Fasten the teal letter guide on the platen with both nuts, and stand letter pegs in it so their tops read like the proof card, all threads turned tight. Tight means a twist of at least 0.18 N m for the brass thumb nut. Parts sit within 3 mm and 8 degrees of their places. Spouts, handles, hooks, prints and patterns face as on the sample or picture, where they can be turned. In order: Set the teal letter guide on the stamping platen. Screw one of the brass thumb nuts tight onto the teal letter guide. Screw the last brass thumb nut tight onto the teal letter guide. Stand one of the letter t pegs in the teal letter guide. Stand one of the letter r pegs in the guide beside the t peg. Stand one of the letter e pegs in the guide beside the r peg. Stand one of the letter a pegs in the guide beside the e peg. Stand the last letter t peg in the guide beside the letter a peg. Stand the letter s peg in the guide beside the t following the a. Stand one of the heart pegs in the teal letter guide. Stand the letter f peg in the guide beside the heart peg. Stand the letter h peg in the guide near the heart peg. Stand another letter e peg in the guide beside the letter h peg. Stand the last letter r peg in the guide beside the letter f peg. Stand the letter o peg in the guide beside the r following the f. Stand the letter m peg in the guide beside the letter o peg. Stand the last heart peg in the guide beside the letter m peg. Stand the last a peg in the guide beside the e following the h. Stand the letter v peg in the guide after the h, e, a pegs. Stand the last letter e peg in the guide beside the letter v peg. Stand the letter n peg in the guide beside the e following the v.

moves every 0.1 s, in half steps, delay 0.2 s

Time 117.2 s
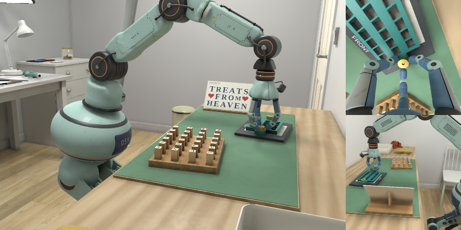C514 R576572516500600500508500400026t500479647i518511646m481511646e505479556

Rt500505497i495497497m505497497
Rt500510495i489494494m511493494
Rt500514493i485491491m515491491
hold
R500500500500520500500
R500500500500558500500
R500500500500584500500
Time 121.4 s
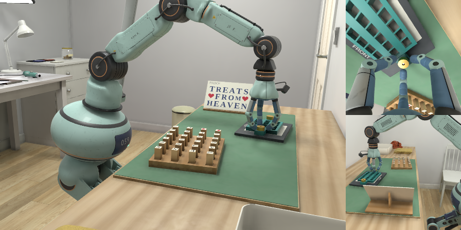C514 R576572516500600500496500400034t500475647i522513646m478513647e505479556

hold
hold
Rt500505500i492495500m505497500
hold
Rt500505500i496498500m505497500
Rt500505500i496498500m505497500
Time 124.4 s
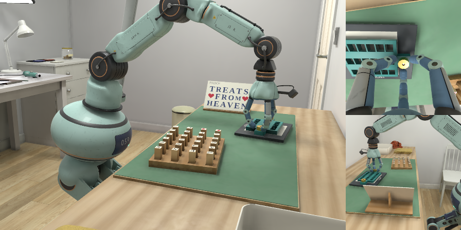C514 R576572516500600500418500443035t500474647i522513647m478513647e505480556

Ri500499499
hold
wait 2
R500500500500494500500
R500500500500462500500
R500500500500426500500
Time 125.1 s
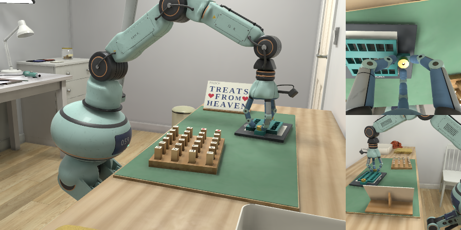C514 R576572516500600500418500443034t500475647i522512646m478512647e505479556

R500500500500412500500
R500500500500410500500
R500500500500408500500
R500500500500414500500
R500502500500448500500
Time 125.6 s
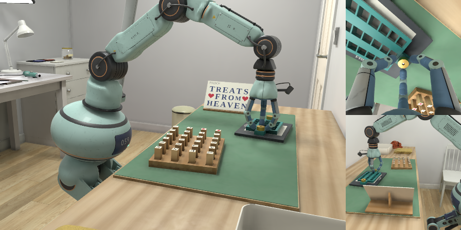C514 R576572516500600500476500403034t500475647i522512646m478512647e505479556

R500502500500480500500
R500500500
hold
Rt500506500i496498501m505497500
hold
Rt500506500i496498500m505497500
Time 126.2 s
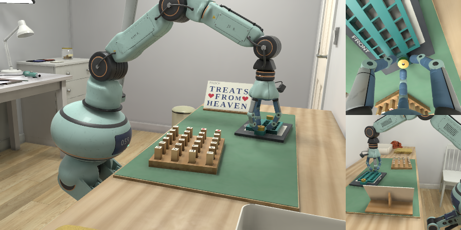C514 R576572516500600500509500400034t500475647i522512646m478512647e505479556

Rt500505500i494497500m505497500
Rt500504499i495497498m505498498
Rt500506497i492495496m509495495
R500500500500508500500t500508495i490495494m511494493
R500500500500540500500t500508496i491495495m511494494
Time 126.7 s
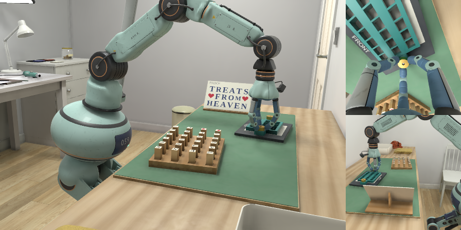C514 R576572516500600500508500400022t500481647i517509647m483510648e505479556

R500500500500572500500t500508496i490495495m511493494
R500500500500588500500
R500500500500592500500t500510496i486498494m510488494
R500500500500594500500t500509496i486501495m508486494
R500500500500586500500t500510496i484502494m508484493
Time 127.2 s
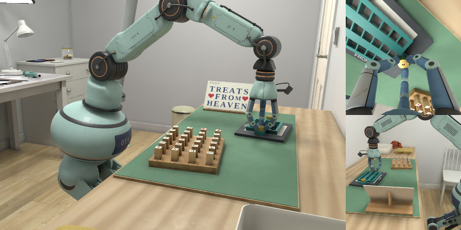C514 R576572516500600500463500407020t500482646i518505646m486513646e505479556

R500500500500554500500t500512495i482502493m509482492
Rt500512494m509480491
Ri483504494m508478491
Ri484505495m507477491
Rt500509496i492499497m508487494
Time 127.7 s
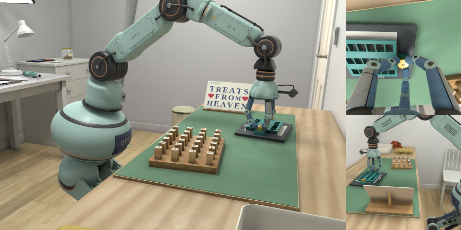C514 R576572516500600500418500443019t500482646i516503644m488514646e505479556

Rt500499501i500498500m502499500
Rt500495502i504499501m499505501
Rt500493502i506500501m497506501
hold
Rt500493502i505499500
Rt500492503i503498500
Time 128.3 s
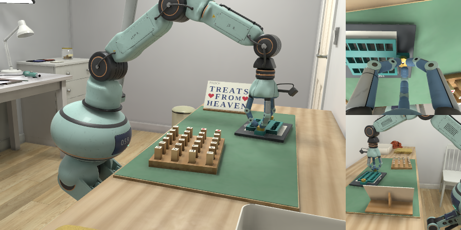C514 R575571516500600499418500443014t500486644i512508644m488512645e505479556

Rt500490504i501498500
Rt500489504
R500498502t500490504
R500482500500500500500t500499501
R500462500t500503499
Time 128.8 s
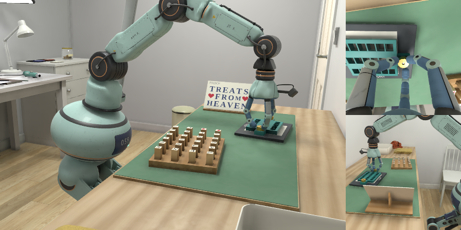C514 R576572516500600500418500443023t500480645i518506644m485515646e505479556

R498448498t500503499i501502501m498499501
R490450490500496500500i501504502m497497501
R478460476500490500500i502505502m496497501
R460476458500484500500
R444490442500478500500m498499500
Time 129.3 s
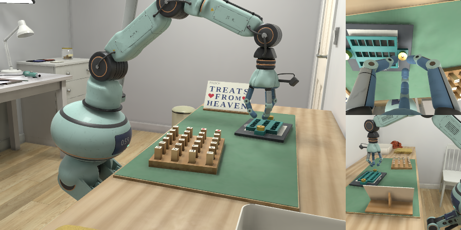C514 R575562515500600500418500442026t500478646i518507645m484514646e502476557

R432498432500472502500
R426500426500470502500
R424500422500470500500i500501500
R424500422500470500500
R422500422498468502500
